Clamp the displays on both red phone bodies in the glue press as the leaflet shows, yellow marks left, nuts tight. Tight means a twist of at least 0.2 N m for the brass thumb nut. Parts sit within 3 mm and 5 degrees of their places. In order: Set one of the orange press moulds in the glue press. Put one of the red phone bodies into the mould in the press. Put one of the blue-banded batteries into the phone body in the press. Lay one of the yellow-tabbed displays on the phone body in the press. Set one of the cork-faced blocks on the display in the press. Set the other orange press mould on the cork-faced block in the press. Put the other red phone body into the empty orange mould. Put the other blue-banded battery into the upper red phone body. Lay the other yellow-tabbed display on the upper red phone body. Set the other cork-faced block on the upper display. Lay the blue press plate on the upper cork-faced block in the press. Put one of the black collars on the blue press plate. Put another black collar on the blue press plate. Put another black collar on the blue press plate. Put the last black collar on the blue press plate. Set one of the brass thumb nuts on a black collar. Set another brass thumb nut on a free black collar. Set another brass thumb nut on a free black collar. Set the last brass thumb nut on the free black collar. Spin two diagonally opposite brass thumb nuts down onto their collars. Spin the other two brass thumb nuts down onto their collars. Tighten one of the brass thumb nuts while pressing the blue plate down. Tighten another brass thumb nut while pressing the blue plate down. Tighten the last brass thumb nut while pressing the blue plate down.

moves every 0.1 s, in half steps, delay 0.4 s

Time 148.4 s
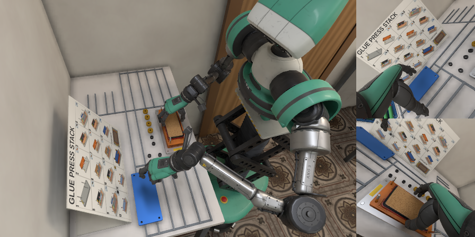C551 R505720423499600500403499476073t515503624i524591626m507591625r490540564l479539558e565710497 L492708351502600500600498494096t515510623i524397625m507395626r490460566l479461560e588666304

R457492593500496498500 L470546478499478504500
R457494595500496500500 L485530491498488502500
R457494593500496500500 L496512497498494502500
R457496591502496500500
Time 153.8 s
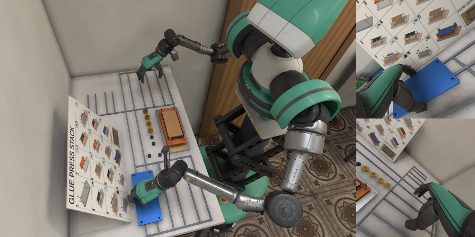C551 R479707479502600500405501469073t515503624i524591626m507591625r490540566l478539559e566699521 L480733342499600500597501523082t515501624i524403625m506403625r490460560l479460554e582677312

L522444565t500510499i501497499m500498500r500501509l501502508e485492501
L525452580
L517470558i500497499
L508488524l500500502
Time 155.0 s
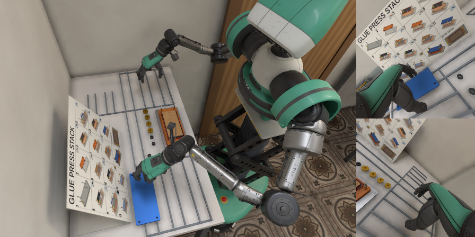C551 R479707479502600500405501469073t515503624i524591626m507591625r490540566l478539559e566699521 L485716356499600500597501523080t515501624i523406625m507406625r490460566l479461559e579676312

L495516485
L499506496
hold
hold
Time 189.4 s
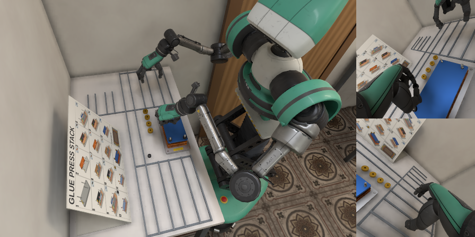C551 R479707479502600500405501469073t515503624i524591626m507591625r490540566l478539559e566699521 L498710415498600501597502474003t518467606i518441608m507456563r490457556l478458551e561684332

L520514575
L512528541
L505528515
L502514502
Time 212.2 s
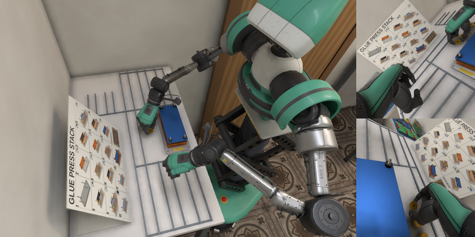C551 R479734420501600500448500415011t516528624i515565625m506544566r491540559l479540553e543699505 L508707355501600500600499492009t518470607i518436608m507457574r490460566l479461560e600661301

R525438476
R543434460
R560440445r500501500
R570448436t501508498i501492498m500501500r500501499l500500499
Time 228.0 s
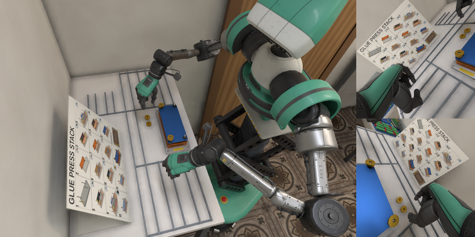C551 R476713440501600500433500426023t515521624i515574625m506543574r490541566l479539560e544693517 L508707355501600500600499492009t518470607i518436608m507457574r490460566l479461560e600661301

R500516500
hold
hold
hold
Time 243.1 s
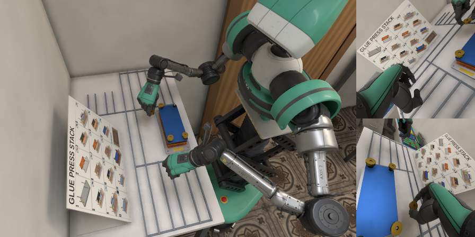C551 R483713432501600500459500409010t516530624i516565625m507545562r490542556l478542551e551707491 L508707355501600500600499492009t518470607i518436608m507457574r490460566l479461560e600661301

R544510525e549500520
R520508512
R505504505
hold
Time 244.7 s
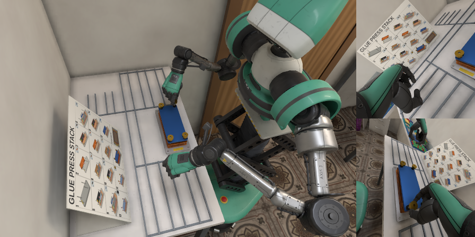C551 R507713447501600500459501409010t516530624i516565625m507545562r490542556l478542551e575710503 L508707355501600500600499492009t518470607i518436608m507457574r490460566l479461560e600661301

R500508500
R500508500
hold
R500498500
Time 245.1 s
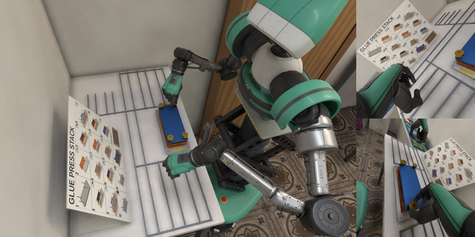C551 R507715447501600500459501409010t516530624i516565625m507545562r490542556l478542551e576710503 L508707355501600500600499492009t518470607i518436608m507457574r490460566l479461560e600661301

hold
R500500500
hold
hold
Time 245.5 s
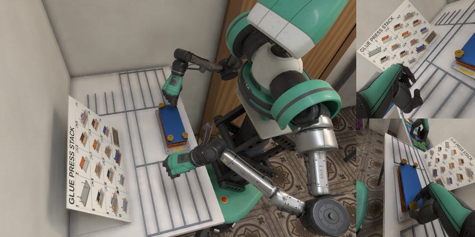C551 R507717447501600500459500409010t516530624i516564625m507545562r490542556l478542551e577710503 L508707355501600500600499492009t518470607i518436608m507457574r490460566l479461560e600661301

hold
Rt501510497i501491498r500501499
Rt500503499i500497499r500501500
Rt500499500i500501500r500499500
Rt500499500i500501500r500499500
Rt500498500i500502500
Rt500498500i500502500
Rt500493500i500506500m500499502r500500502l500499501
Rt500493500m500499506r500499504l500498504
Rl500499503
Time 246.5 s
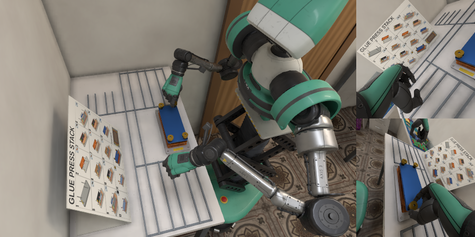C551 R507716447501600500459501409013t516528624i515567625m507545562r490542556l478542551e577710503 L508707355501600500600499492009t518470607i518436608m507457574r490460566l479461560e600661301

Rm500500506r500499506l501498503
Rm500500506l501499504
Rm500500505r500500504l501499504
Ri500501500m500500504r500500502l500501503
Rr500500502l500500502
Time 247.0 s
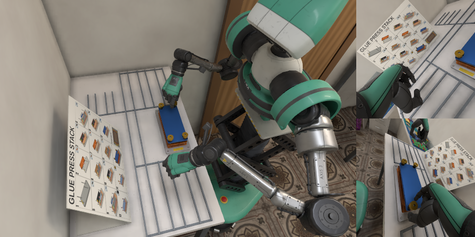C551 R507716447501600500459501409022t516521624i515572625m507544568r490541560l478540555e577710503 L508707355501600500600499492009t518470607i518436608m507457574r490460566l479461560e600661301

hold
Li499499500
Lt500503504i499495506m499500504
Lt500514514i500483515m499495522
Lt501528518i502469517m498473543
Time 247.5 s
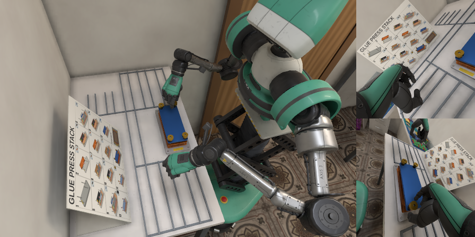C551 R507716447501600500459501409023t516520624i515573625m507544574r490540566l479539560e577710503 L508707355501600500600499492009t518470607i518436608m507457574r490460566l479461560e600661301

Lt500532513i504466509m499449545
Lt499527504i505479502m500449528
Lt497515499i505491499m503465508
Lt497508498i503496499m502481500
hold
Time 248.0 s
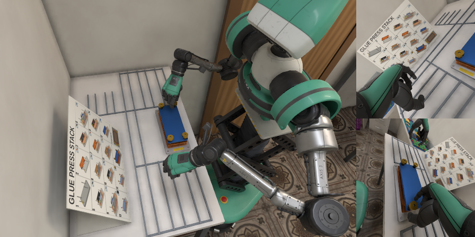C551 R507716447501600500459501409023t516520624i515573625m507544574r490540566l479539560e577710503 L508707355501600500600499492033t518483620i517418623m505452597r490460566l479461560e600661301

R500498500
R500486500 Lm500498500
R500470500
R500464500
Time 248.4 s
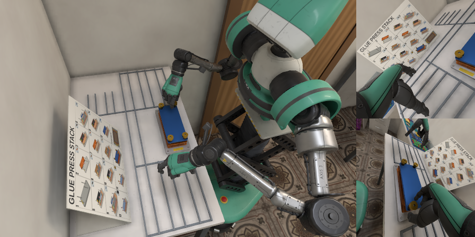C551 R507716447501600500459501409023t516520624i515573625m507544574r490540566l479539560e577710503 L508707355501600500600499492096t516511623i523395625m506397625r490460566l479461560e600661301

R500466500
R500478500
hold
hold
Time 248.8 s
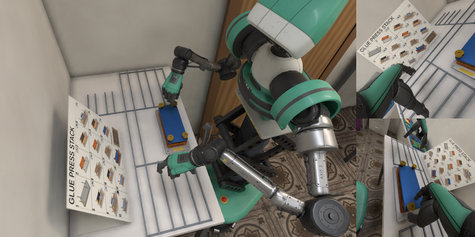C551 R507712447501600500459501409023t516520624i515573625m507544574r490540566l479539560e575710503 L508707355501600500600499492096t515512623i524394624m506394625r490460566l479461560e600661301

hold
Rt499499501i500501501
Rt499493502i501508502m499500510
Rt499482502i503518502m498511532
Rt500474499i507527499m499540547
Rt501475497i506524497m500553540
Ri505514497m502550519
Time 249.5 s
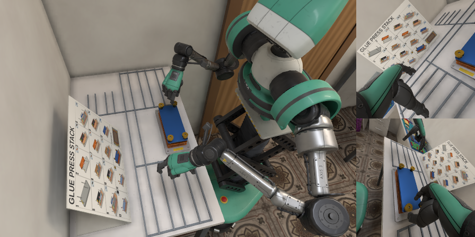C551 R507709447501600500459501409023t516520624i515574625m507544574r490540566l479539560e572710503 L508707355501600500600499492096t515512623i524394624m506394625r490460566l479461560e600661301

Rt500492498m501529503
Rm501514499
Ri501501500
Rm500502500 B499502500
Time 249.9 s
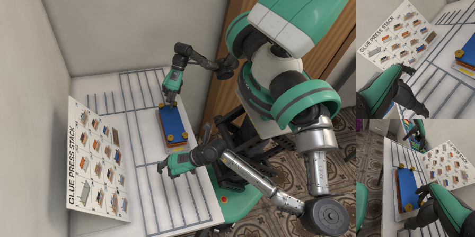C551 R507709447501600500459501409077t515496625i521600626m505576622r490540566l479539560e572710503 L508707355501600500600499492096t515512623i524394624m506394625r490460566l479461560e600661301

B494508500
B487517500
B480525499
B475530499
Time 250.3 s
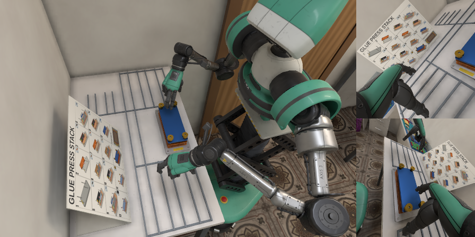C551 R507709447501600500459501409096t515488623i523605624m506605625r490540566l479539560e572710503 L508707355501600500600499492096t515512623i524394624m506394625r490460566l479461560e600661301

B473533499
B475532500
B479527500
B484520500
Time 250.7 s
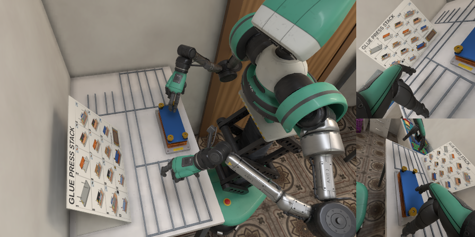C551 R512709443502600500459500409096t515488623i524606624m506606625r490540566l479539560e578710498 L513707351501600500600499492096t515512623i524394624m506394625r490460566l479461560e606661296

B491511499
hold
hold
hold
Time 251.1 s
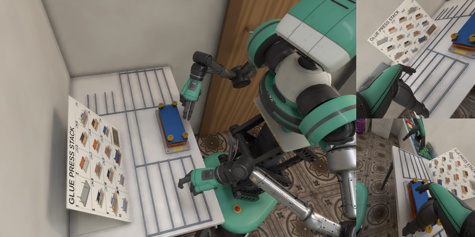C551 R527709432501600500459501409096t515488623i524606624m506606625r490540566l479539560e591710487 L528707340501600500600499491096t515512623i524394624m506394625r490460566l479461560e619661286

hold
hold
R487498504t500507501i500497501m500497500 L499500516500506500500t500497501i500503501m500503500
R465500513500498500500t500513501i500492501m500492500 L492502539500512500500t500492501i500508501m500508500
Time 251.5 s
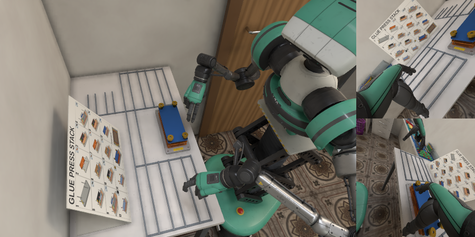C551 R529709430501600500459501409096t515488623i524606624m506606625r490540566l479539560e594710485 L530707338501600500600499491096t515512623i524394624m506394625r490460566l479461560e622661283

R436504524t500516501i500489501m500488500 L484502568500518500500t500489501i500511501m500512500
R417504530500498500500t500513500i500488500m500488500 L483504588500524500500t500488500i500512500m500512500
R406502532500496502500t500513500i500489500m500488500 L480504600500530500500t500488500i500511500m500512500
R404502532500496502500t500514500i500488500m500488500 L481504604500532500500t500488500i500511500m500512500
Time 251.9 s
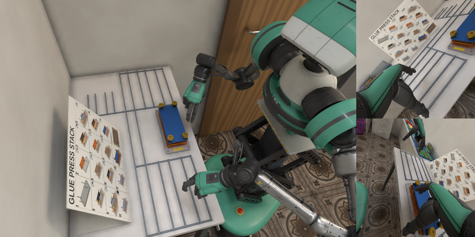C551 R529709430501600500459501409096t515488623i524606624m506606625r490540566l479539560e593710485 L530707338501600500600499491096t515512623i524394624m506394625r490460566l479461560e621662284

R406502532500496502500t500509500i500488500m500488500e436478495 L481502604500532502500t500486500i500511500m500512500
R415504530t500506500i500488500m500488500e442478493 L481504604502530502500t500487500i500511500m500512500
R435512522500498502500t500503500i500490500m500490500 L481504604502530500500t500499500i500503500m500504500
R458522514i500495500m500495500 L479504604502530500500t500496500i500502500m500502500l500500499e430516557
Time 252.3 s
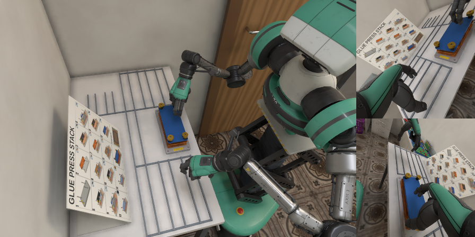C551 R515709435502600500460501408073t515505624i524592625m506593625r490540566l479539560e582707486 L527708354501600500597499476077t515499624i523408626m506407625r490460566l479461560e609671290

R480528508t500502500i500497500m500497500 L482504602500530502500t500501500i500503500m500502500l499500500
R493526503t500499500m500499500 L483506595500528502500t500496500i500505500m500505500l500500501
R500516500t500504499i500496499m500497499r500500499l500500499 L488512571502522502500t500496500i500505500l500500501
Rt500501500i500499500m500499500r499500500l501500500 L493522546502514500500i500502500m500501500l501500500
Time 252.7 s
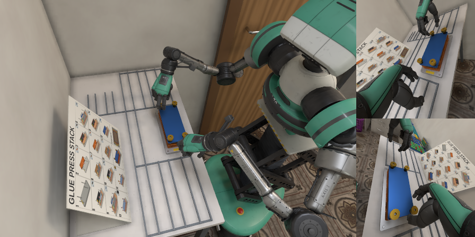C551 R495711442501600499463500407045t515517624i524576626m506577625r490540566l479539560e570702485 L523709379501600500588499452047t515484624i523422626m506422625r490460566l479461560e594679301

Rt500503500i500499500m500499500r499500500 L496528522t500491499i500504499m500503499r500500498l500500498
Rt500507499i500497499m500496499r500500498l500501499 L499528506t500500499i500501500m500501500r500500501l500500499
R502500500t500501500i500501500m500501500r500500501l500501500 L500518500t500501500r500500501
Rm500501500 Li500499500l500500501
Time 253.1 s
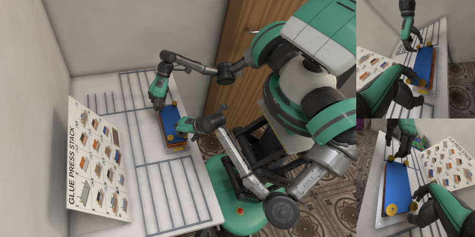C551 R492716443501600499463500407040t515518624i524573625m506574625r490540566l478539560e570703485 L519710398501600500576499435042t515482624i523426626m506426625r490460566l479461560e582681313

Rr500500501l500500501 Lt500501501i500499500
hold
hold
hold
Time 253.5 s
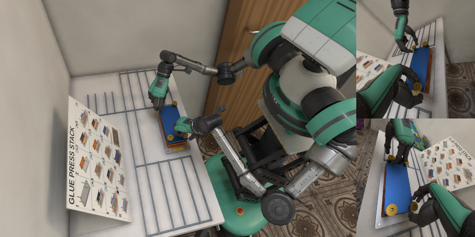C551 R492716443501600500463500407032t515524624i524570625m506571624r490540565l478539559e570703485 L518716401501600500574499433037t515479624i523428626m506427625r490460566l478461559e582683315

L500498500
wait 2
R496498487 L486498507
R494498476 L475496513500500502500
R501500476 L472498509
R507500477t500501500 L475500501
R505500474t500504500 L477498502t499495499
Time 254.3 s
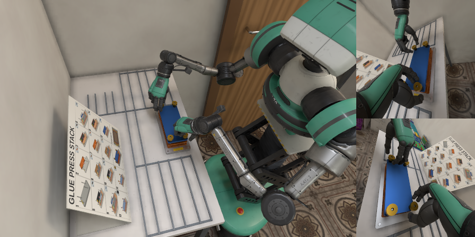C551 R492716443501600500463500407037t515521624i524573625m506573625r490540566l478539560e570703485 L518716401501600500575499433038t515480625i523427625m506427625r490460566l478461560e582683315

R499498473t500506500 L478498510t499493499
R491498476t500509499 L482500517t500491499
R481500482t499511499 L489500522t502490499
R475500491t496512499 L499500526t505490499
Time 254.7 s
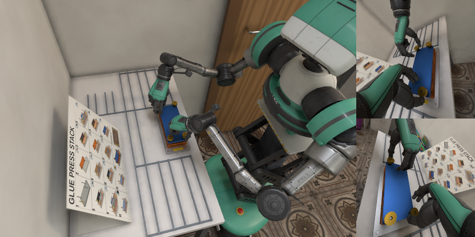C551 R492716439501600500463500407043t515515625i524573625m506573625r490540566l478539560e570703484 L513715403500600500575500433044t515485625i523427625m506427625r490460566l478461560e579683318

R473498501t493509499 L509500526t507492499
R473500511t491504499 L518500522t508495500
R480500518t491499500 L525502517t508500501
R491500525t493496500 L527502505t507504501
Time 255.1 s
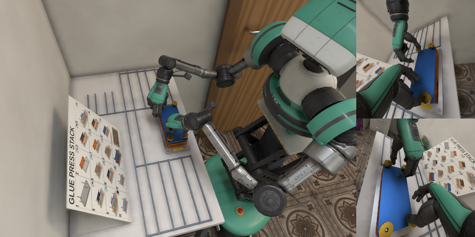C551 R491716434501600500463500407039t522519624i524573625m506573625r490540566l478539560e568703481 L510715406500600500575500433039t510480624i523427625m506427625r490460566l478461560e576682321

R499500526t495493501 L527502495t505507502
R508500522t498493501 L521502486t502509502
R515500517t501492501 L516502479t500512502
R520498510t503495501 L507502473t498512501
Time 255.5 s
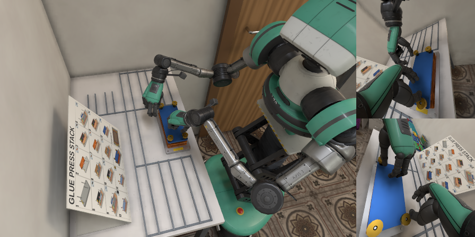C551 R486716436501600500463500407030t513528623i524573625m506573625r490540566l478539560e564701481 L512715409500600500574500433028t516470623i523427625m506427625r490460566l478461560e576683323

R522498502t505496501 L497502473t496511501
R522500494t506499500 L487502475t495508501
R519500487t506501500 L481500482t494504500
R512500480t505503500 L479498492t494500500
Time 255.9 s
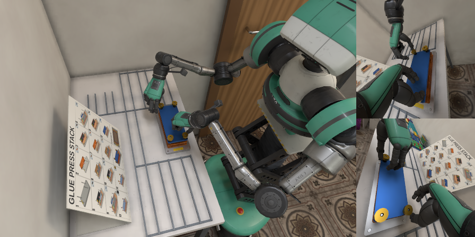C551 R488716441500600499463500407037t509521624i524573625m506573625r490540566l478539560e566701483 L516715407500600500575500433034t522476624i523427625m506427625r490460566l478461560e578684320

R505500476t503505500 L477500502t494497499
R497500475t502507499e494502480 L480500510t496495499
R488498477t501509499 L484500517t498494499
R481498482t499510499 L492500521t501492500
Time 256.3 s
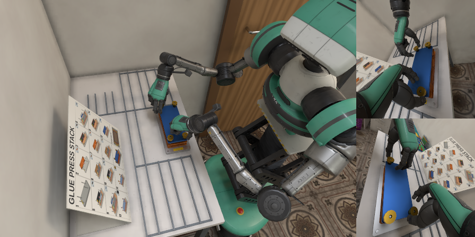C551 R492716440500600500463500407042t514516625i524573625m506573625r490540566l478539560e570703484 L514715403500600500575500433045t519487625i523427625m506427625r490460566l478461560e579683318

R475500491t496510499 L501500525t503493500
R473500501 L509500524t506492500
R475500511t493503500 L516500522t508494500
R482500521t491499500 L525500517t509496501e501500496
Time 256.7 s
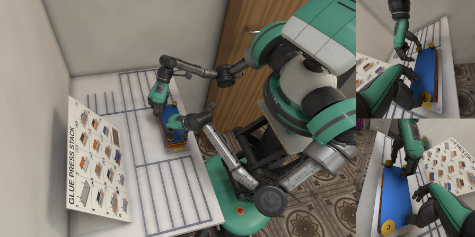C551 R491716435501600500463500407041t521517625i524573625m506573625r490540566l478539560e569703482 L510716405500600500575500433043t509485624i523427625m506427625r490460566l478461560e577682321

R489500526t491495501 L531500510t510500501
R499500526t492492501 L529502498t510506502
R508500524t496490501 L525504487t509510502
R515500519t499489501 L517504477t506513502
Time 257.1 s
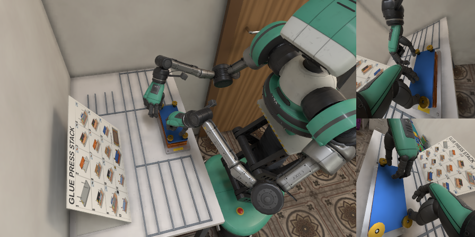C551 R487716435501600500463500407029t519529623i524573625m506573625r490540566l478539560e565702480 L511715408500600500574500433031t507473623i523427625m506427625r490460566l478461560e576683323

R520500512t502492501 L507500473t501514502
R522498502t503494501 L497500473t498512501
R522500494t504497501 L488500477t497508501
R517500487t504500500 L481502484t497504500
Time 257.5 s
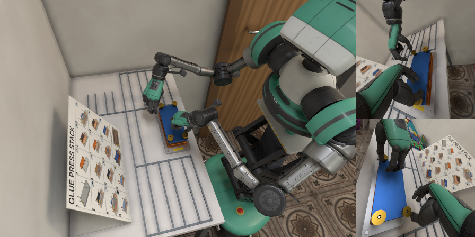C551 R486716439501600499463500407033t510525624i524573625m506573625r490540566l478539560e565701482 L515715409500600500574500433028t519469623i523427625m506427625r490460566l478461560e577683321

R514500480t504503500 L477500491t496500500
R504500478t503505500 L479500502t495497500
R496500477t503507499 L482500511t495494500
R488500477t502509499 L486500518t496492499
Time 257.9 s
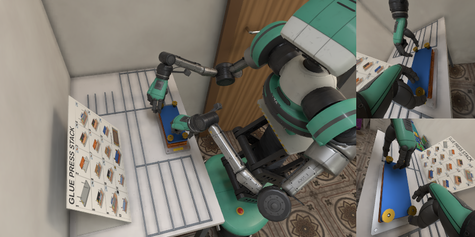C551 R491716440500600500463500407044t512514625i524573625m506573625r490540566l478539560e569702484 L515715403500600500575500433044t521486625i523427625m506427625r490460566l478461560e579683318

R481500482t500511499 L489500522t499489499
R475500493t496511499 L499500526t502487499
R471498502t494509499 L509500526t505488499
R475500513 L518500524t508490500
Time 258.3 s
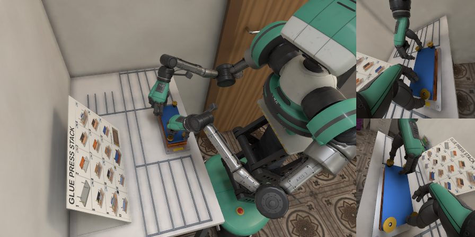C551 R492716436501600500463500407045t518513625i524573625m506573625r490540566l478539560e569703483 L511716404500600500575500433048t514490625i523427625m506427625r490460566l478461560e577682319

R482500521t491500500 L525500517t509494500
R491500527t492496500 L531502508t509500501
R498500528t493493501 L529502496t508505501
R508502524t496490501 L523502486t507509502
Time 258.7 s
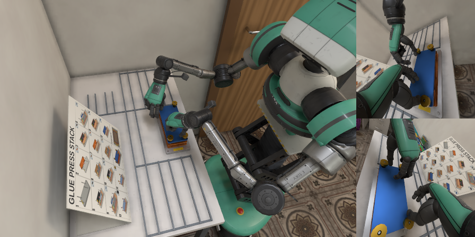C551 R488716434501600500463500407032t521526624i524573625m506573625r490540566l478539560e566702481 L510715407500600500575500433037t507479623i523427625m506427625r490460566l478461560e576682322

R515502519t499491502 L514502478t504513502
R520500510t502492501 L505502474t500514502
R524498501t504496501 L497502473t497514502
R522500494t505500500 L489502475t496511502
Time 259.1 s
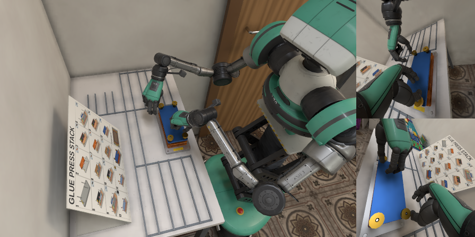C551 R486716439501600499463500407032t511526623i524573625m506573625r490540566l478539560e565701482 L515715409500600500574500433026t518468622i523427625m506427625r490460566l478461560e577683322

R517500487t505502500 L481500482t495507501
R510500480t504504500 L477500493t494501500
R505500474t504506500 L477500504t493498500
R494498476t502507499e492502480 L481500513t493494499
